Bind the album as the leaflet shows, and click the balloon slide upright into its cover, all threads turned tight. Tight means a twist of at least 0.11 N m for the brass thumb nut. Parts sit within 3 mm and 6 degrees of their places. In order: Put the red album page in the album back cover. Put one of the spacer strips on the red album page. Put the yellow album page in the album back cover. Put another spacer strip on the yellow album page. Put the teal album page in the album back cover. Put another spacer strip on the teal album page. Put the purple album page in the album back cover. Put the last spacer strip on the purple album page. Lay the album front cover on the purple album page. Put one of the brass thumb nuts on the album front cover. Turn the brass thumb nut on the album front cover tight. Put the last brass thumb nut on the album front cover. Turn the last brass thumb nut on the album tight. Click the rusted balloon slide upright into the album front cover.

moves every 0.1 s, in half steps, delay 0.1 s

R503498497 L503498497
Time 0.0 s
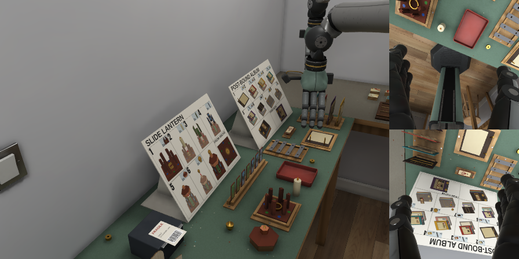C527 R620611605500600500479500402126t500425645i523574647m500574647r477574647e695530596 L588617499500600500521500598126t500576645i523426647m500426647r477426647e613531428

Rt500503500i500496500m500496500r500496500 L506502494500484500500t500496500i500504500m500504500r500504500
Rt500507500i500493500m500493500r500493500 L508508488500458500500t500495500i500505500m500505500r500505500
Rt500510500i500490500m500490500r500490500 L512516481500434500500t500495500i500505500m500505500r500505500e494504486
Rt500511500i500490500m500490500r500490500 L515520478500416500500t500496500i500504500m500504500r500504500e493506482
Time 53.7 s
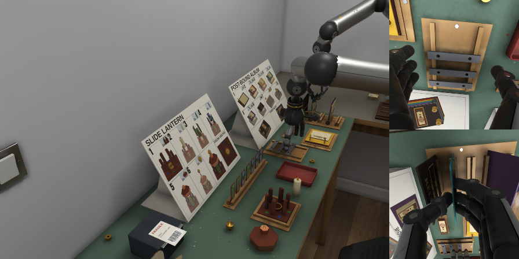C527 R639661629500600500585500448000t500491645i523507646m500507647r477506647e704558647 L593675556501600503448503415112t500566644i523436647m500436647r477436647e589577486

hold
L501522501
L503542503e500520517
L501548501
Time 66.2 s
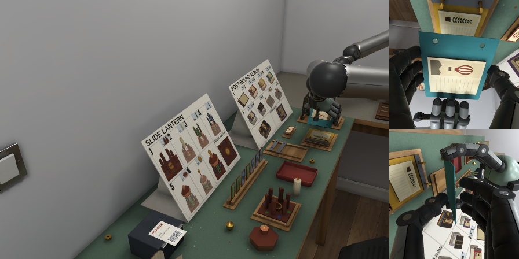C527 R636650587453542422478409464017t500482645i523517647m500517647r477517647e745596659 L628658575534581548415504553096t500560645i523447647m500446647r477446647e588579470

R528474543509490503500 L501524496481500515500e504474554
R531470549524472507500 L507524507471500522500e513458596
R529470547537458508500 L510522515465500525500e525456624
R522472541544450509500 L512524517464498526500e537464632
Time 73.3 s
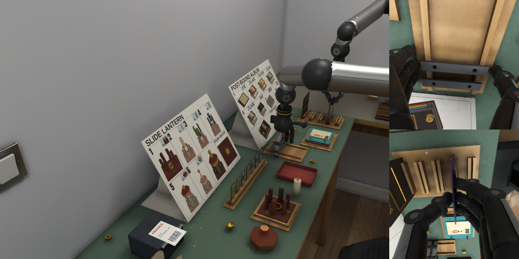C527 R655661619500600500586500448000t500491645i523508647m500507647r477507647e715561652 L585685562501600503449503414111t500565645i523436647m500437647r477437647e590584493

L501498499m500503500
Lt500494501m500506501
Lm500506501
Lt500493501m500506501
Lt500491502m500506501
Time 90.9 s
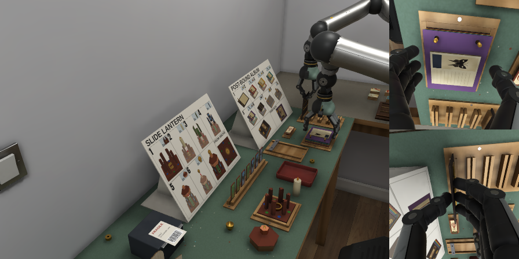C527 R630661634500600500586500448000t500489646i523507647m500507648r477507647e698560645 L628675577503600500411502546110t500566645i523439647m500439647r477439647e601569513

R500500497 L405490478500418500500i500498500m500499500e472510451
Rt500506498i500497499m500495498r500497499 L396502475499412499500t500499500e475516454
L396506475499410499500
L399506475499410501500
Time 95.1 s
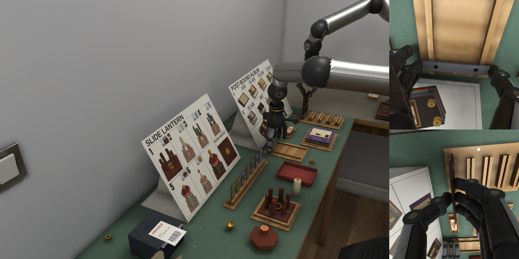C527 R630657634500600500586500448000t500490645i523507647m500507647r477507647e700558645 L578679567501600502448503415097t500561646i523436647m500446649r477437647e591581497

R469446443 L547436498500542500500e506454497
R454448423 L565460501499562499500e509460508
R454454418499502499500 L579488501499576499500e509476514
R464462424491510497500 L585498504500584500500e510480518
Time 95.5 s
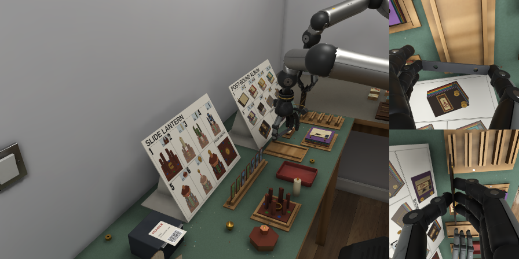C527 R621646620500600500585500448000t500490645i523507647m500507647r477507647e691552637 L591671567502600502417503445097t500560646i523436647m500446648r477437647e593573497

R482466435482520496500 L588498504500584500500
R510476457470534494500 L591498504499584499500
R535488481462544491500 L591498504499584499500
R545494493457546490500 L588498507500584500500
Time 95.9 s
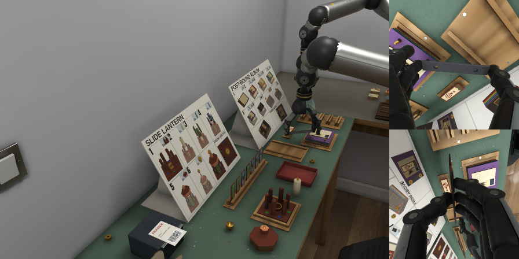C527 R622641610503598480571484431000t500490645i523507647m500507647r477507647e693555640 L610671568502600500400502505097t500560646i523436647m500446648r477437647e595569502

R547496495456546491500 L584500505500578500500e521482536
R541496492463542492500 L562504501499560499500e518484531
R535496492469536492500 L542506499499540499500
R518496493480520495500 L521506498501520499500
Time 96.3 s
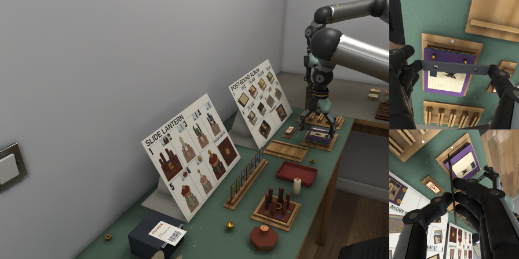C527 R631640608498589454545459420000t500490645i523507647m500507647r477507647e707566651 L624672569502600498413502549097t500560646i523436647m500446648r477436647e599566509

hold
R500498494
R501498496500500500500 L498498496
hold
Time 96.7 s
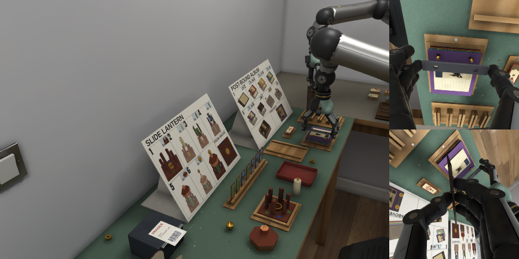C527 R631640608497587451542456421000t500490645i523507647m500507647r477507647e709567652 L624672569502600499415502552097t500560646i523436647m500446648r477436647e599566509

hold
hold
L501512496
L503524494503500500500
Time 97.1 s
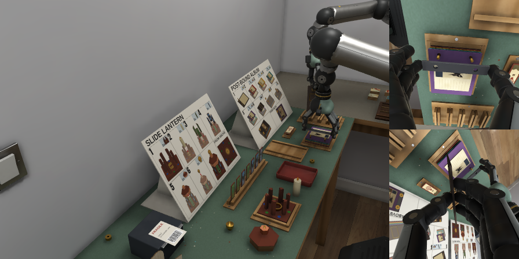C527 R631640608497587451542456421000t500490645i523507647m500507647r477507647e709567652 L625673569502600499414502552097t500560646i523436647m500446648r477436647e599567509

L504522496
L503514497
L501512499
L500512497
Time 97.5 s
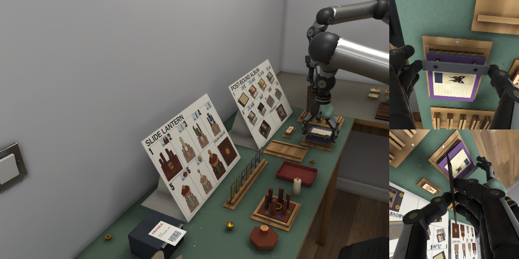C527 R631640608497587451542456421000t500490645i523507647m500507647r477507647e709567652 L625678569502600500414502552097t500560646i523436647m500446648r477436647e598570509

L500516497
L500518497
L501512499
L503504497
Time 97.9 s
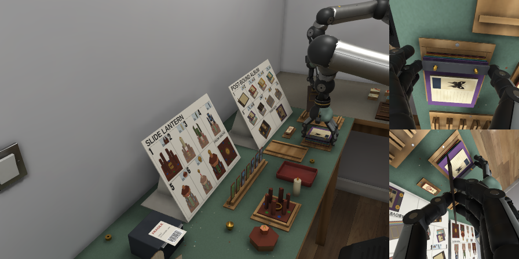C527 R631640608497587451542456421000t500490645i523507647m500507647r477507647e709567652 L625681569502600500414502552097t500560646i523436647m500446648r477436647e598572510

hold
hold
R505508483486516497500 Lt500498500m500503500
R509516470473534494500 Lt500499500m500501500
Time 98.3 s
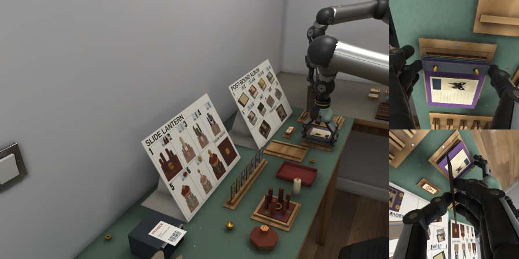C527 R631640606496585447538453421000t500490645i523507647m500507647r477507647e710569653 L625681569502600500414502552097t500560646i523436647m500446648r477436647e598572510

R513522466464542491500e556562528 Lt500501500m500499500
R513522463460544492500 Li500499500r500499500
R513522460459546491500 Lt500501500i500498500m500499500r500498500
R515522459459546491500 L500496497t500501500i500498500m500499500r500498500
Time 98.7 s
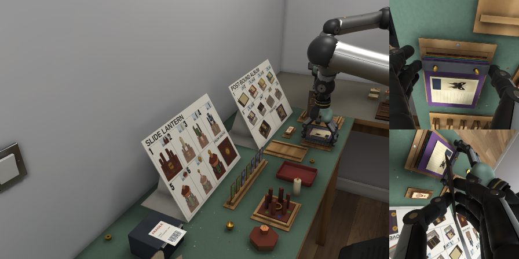C527 R634645598481568430509430429000t500490645i523507647m500507647r477507647e724584659 L625681569502600500414502552099t500562646i523435647m500445648r477436647e598572510

R515524459459546491500 L500476497t500503500i500497500m500497500r500497500
R515524459460546492500 L500454497501500499500i500499500r500499500
R515522459463544492500 L501432499510500496500t500504500m500493500
R513518463467538494500 L501420501520500488500t500503499i500502500m500493499r500501500
